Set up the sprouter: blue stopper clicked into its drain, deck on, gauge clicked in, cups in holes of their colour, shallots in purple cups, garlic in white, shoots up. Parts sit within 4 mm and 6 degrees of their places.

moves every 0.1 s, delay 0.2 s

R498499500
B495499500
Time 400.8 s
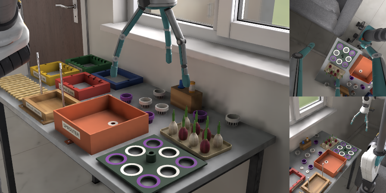C522 R507567457500600500437500578175t500404700i583548700m417548700e455490384

B482497500
B468494500
B460492500
B464493500
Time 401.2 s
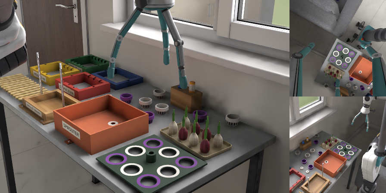C522 R504567454499600499437500578175t500404700i583548700m417548700e453491382

R501500501 B477496500
hold
hold
hold
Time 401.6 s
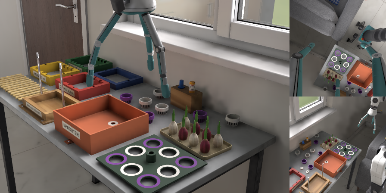C522 R496567442500600500437499578175t500404700i583548700m417548700e444491371

hold
hold
hold
hold
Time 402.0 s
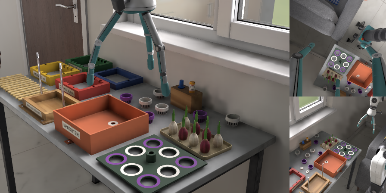C522 R495567444500600500437500578175t500404700i583548700m417548700e444490371

hold
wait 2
R498500499
R498501497e502509493
R497504494501500500500e504517487
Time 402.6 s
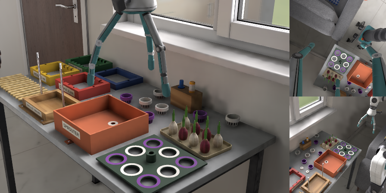C522 R496567444499600500437500578175t500404700i583548700m417548700e444490371

R497507492502499500500e506526481
R497511490503499500500e509535476
R497515490503498499500e512544474
R497519492503497499500e516553473
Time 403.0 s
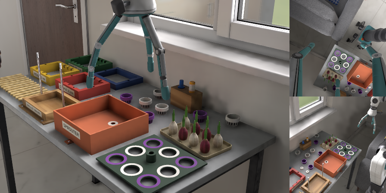C522 R495569442499600501437499578175t500404700i583548700m417548700e444494368

R497522496503495498500e520560476
R499523501503494497500e525564481
R500523508503493496500e530567487
R501521516503492494500e535567496
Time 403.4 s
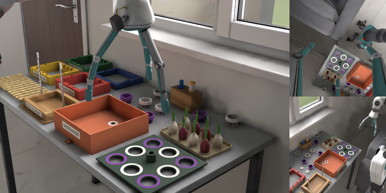C522 R495575439500600505434496575175t500404700i583548700m417548700e449510360

R503519524502491493500e539563505
R504514530502490491500e540558513
R505509535501490489500e542549522
R505503538501490488500e541541527
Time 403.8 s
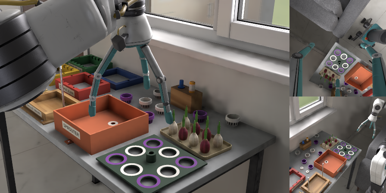C522 R496582443506599509428498569175t500404700i583548700m417548700e460532357

R505498539501490487500e538531531
R505494538501491487500e534523530
R504491535501493487500e529514530
R502489531501494488500e523508527
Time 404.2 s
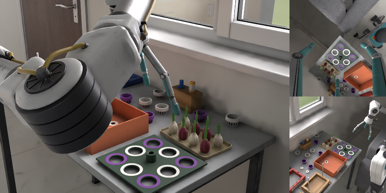C522 R499585455517598512421506560175t500404700i583548700m417548700e475548366

R501489525500495490500e517502519
R500491518500496493500e510500512
R499493511
hold
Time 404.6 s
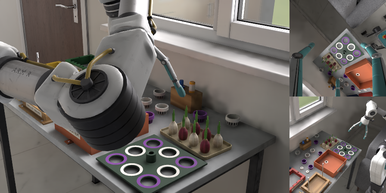C522 R502582466529595514418517554175t500404700i583548700m417548700e485552377

R499498503500500499500
hold
hold
R498498500
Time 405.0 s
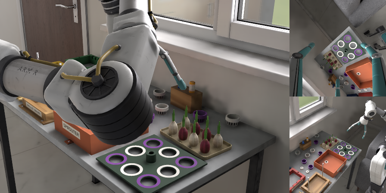C522 R502581469532594515417520553175t500404700i583548700m417548700e487552380

hold
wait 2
R497497501
R496497501
hold
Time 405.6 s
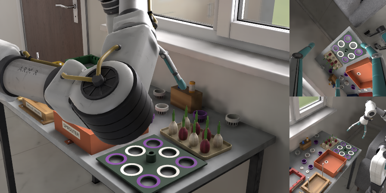C522 R502580469532593515418520553175t500404700i583548700m417548700e487552380

hold
hold
R501499513t500502500i499499500m501499500
R505499527501499500500t500507500i494497500m506497500
R509500545t500512500i490494500m510494500e524503539
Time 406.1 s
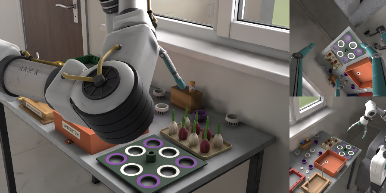C522 R502580469532593515418520553175t500404700i583548700m417548700e488552381

R512502557500498500500t500511500i490495500m510495500e525494544
R513503563500498500500t500511500i491495500m509495500e524488548
R513505567500497499500t500511500i490495500m509495500e521486548
R514508567501497499500t500511500i491494500m509494500e517487548
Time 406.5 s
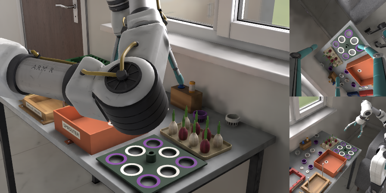C522 R505581480532594516417520552156t500416700i573542700m427542700e495553392

R514509567501497499500t500511500i491494500m509494500e515492549
R513510567502497499500t500511500i491494500m509494500
R513512567502497499500t500511500i490495500m510495500
R513514567501497499500t500511500i490495500m510495500
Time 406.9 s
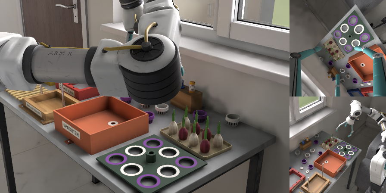C522 R509583500531594516415520550132t500428700i563536700m437536700e502548410

R513514566501497500500t500511500i490495500m510495500
R513516566501496500500t500511500i490494500m510494500
R513516566502496499500t500512500i490494500m510494500
R514518565502496499500t500512500i490494500m510494500
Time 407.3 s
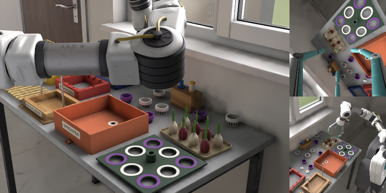C522 R515588525531594518414519547100t500445700i549529700m451529700e506549429

R513519565t500512500i490494500m510494500
R514520564501497499500t500512500i490494500m510494500
R514521564501497499500t500512500i489494500m511494500
R514522563501497499500t500513500i489494500m511494500
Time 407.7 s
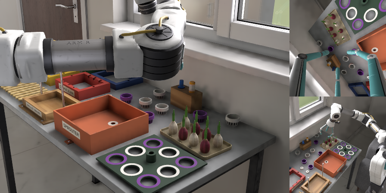C522 R520594546530593520412519543070t500461700i536521700m463521700e506552447

R514524563502497499500t500506500i490494500m511494500
R514526562502497499500t500505500i495497500m505497500
R514527561502497499500t500503499i498499499m502499499
R515529557t500508498i493496498m507496498
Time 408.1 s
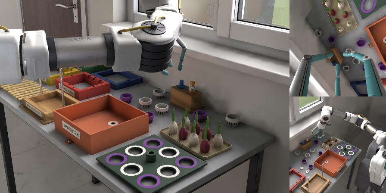C522 R526602568529593521410519540039t500476700i523513700m477513700e502554465

R514529552501498499500t500500499i499499500m501499500
R512527542501498499500t500498501
R509522531
R505513518
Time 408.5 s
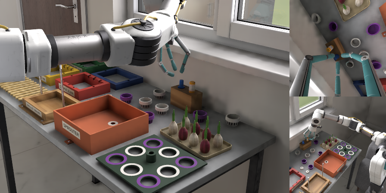C522 R531611587528593523409518538026t500481698i517510699m483510699e494556483

hold
hold
R499499500
hold
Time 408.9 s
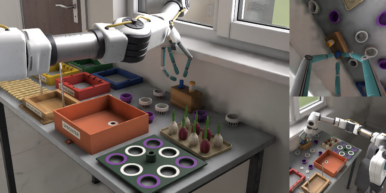C522 R533617595528593523409518537032t500478700i519511700m481511700e489557491

hold
hold
R501507503
R504516506
R505521507
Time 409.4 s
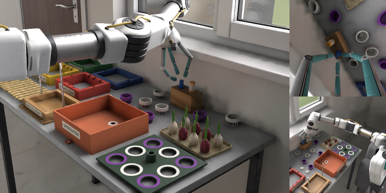C522 R534618595528593524409518537032t500478700i519511700m481511700e489557491

R505519506t500503500i497499500m503499500
R503513504t500506500i496498500m504498500
R501507502i496497500m504497500
Rt500506500i496497500m504497500
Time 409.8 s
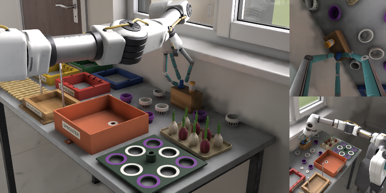C522 R536624597528593524409518537029t500480700i518511700m482511700e487559494

R499500500t500506500i496497500m504497500
Rt500506500i495498500m505498500
Rt500506500i495498500m505498500
Rt500502499i498499499m502499499
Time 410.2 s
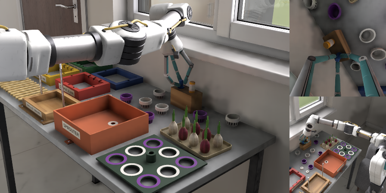C522 R536626598528593524409518537016t500487700i513507700m487507700e486560495

Rt500506497i493496497m507496497
Rt500509496i489494495m511493495
hold
R498493499
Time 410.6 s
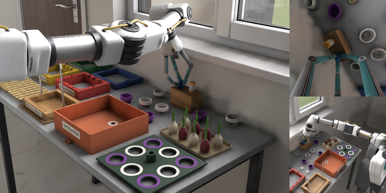C522 R536626598528593524409518537013t500489700i512507699m488507700e486560495

R497483498
R492475494
R483471487
R470474478
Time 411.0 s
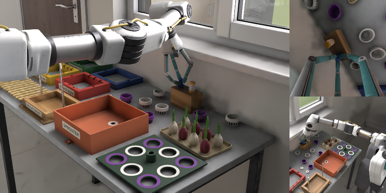C522 R536623598528593524409518537012t500490699i511507699m488507699e486559495

R459476469
R450480461
R445484457
R443489456
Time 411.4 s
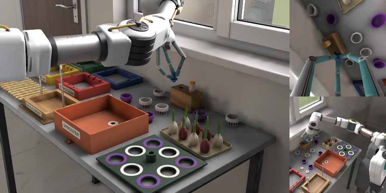C522 R527615591529593524409519537012t500490699i511507699m488507699e492558486

R442493456
R442498456
R442502456
R443507456
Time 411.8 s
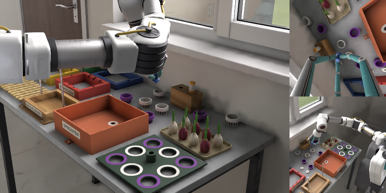C522 R509611577529592525409519537012t500490699i511507699m488507699e499558473

R443511457
R445519458e504511481
R448527461
R455536465
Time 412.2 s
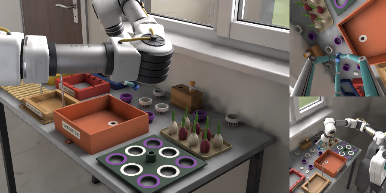C522 R492613564529592525409519537012t500490699i511507699m488507699e502561464

R462544472
R473546480
R483542488
R491531494
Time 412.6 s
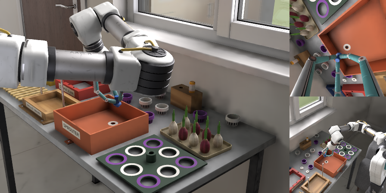C522 R477624552529592525409519537012t500490699i511507699m488507699e502567459

R496518498
hold
hold
hold
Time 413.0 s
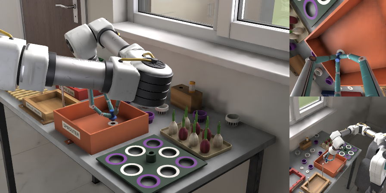C522 R473636549529593524409519537012t500490699i511507699m488507699e501574458

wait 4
R500499500
hold
hold
hold
R499503500502500502500
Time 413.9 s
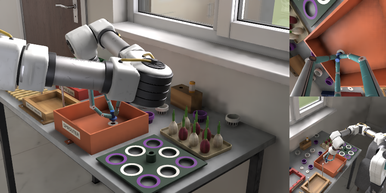C522 R473636549529593524409518537012t500490699i511507699m488507699e501574458

R500507499504500504500
R500510499504500504500
R500509499
R499506500
hold
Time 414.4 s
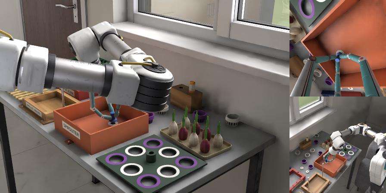C522 R473638549526593527408514538012t500490699i511507699m488507699e502576454

hold
hold
hold
R499500500t500513496i483489493m518489492
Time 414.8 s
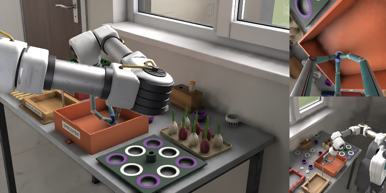C522 R473640549525593528408513538012t500490699i511506699m488507699e501577453

R499502500t500521492i473484487m528483486
R499505500t500523490i470483485m530482484
R499506500
R499508500
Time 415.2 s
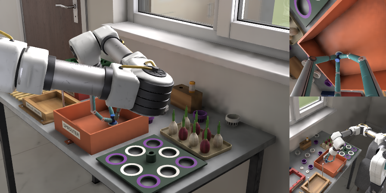C522 R473641549525593528408513538010t500490699i511506699m489506699e501577453

R499510501t500522491m531482484
R499512501i472484486
R499513501
R500514500t500524490i472485487m530484485e500503497
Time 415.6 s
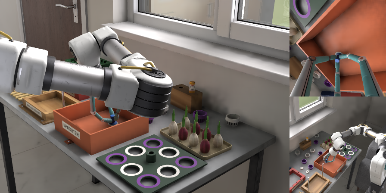C522 R473641549525593528408513538010t500490698i510505698m488505699e501577453

hold
R500513500
R500513501499500501500
hold
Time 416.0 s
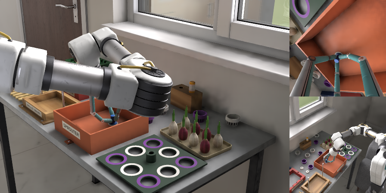C522 R473642549525592529408513537010t500489698i509504696m488504699e501577453

hold
R499506500
R499500500t500519493i479489492m524489490
R498498500t500506498i493496498m508496497
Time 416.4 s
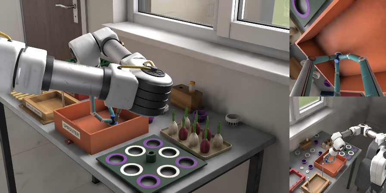C522 R473642549525593528408513537010t500489698i509504696m488504698e501577453

R498498500t500499500i500499500m499500500
Rt500498500i501500499m499500500
Rt500498500i501500499m499500500
Rt500498500i501501500m499501500
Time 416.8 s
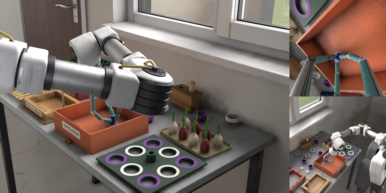C522 R473641549524593528408513537014t500487698i511505698m486505699e501577453

Rt500494500i505503501m495503500
Rt500493500i507505501m495504500
Rt500494501i506504502m496504501
hold
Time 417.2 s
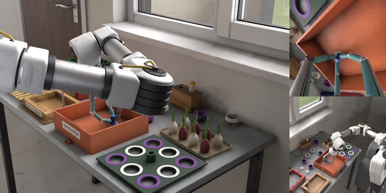C522 R473641549524593528408513537022t500482699i514507697m483507699e501577453

Ri501501501m500502500
R497492498
R493480495
R494468487499499501500t500494500i505503500m495503500
R498459476497499502500t500493500i507504500m494504500
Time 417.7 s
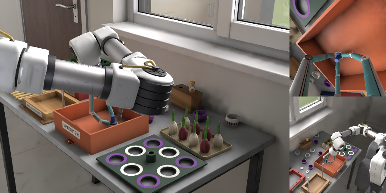C522 R473641549524593528408513537031t500478699i519510699m481511700e502577453

R509459464494498503500t500494500
R520464453492497505500
R530472447491496506500m499500500e507479442
R536481443491496507500
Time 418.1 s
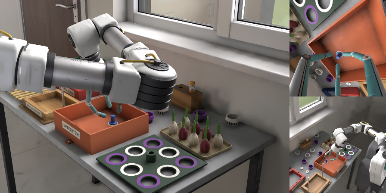C522 R472629542522594526407512536044t500471700i525514699m476515699e503571449

R539488442491496507500
R540495442490495507500
R541501442490495507500
R541506443490495507500
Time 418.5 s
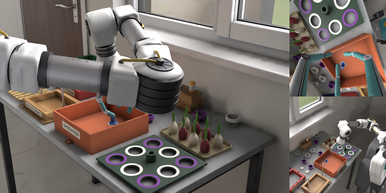C522 R483622523514597517405508531046t500471700i526515699m475515699e505565429

R539513444490496507500
R536519447491497506500
R531521454493497504500
R523521463495498503500
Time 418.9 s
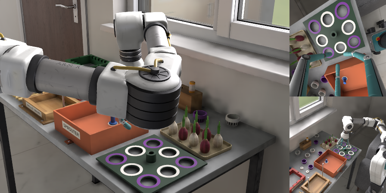C522 R496624504505600507403503525046t500471700i526515699m475514699e502564411

R515516475
R507509487498499501500
hold
hold
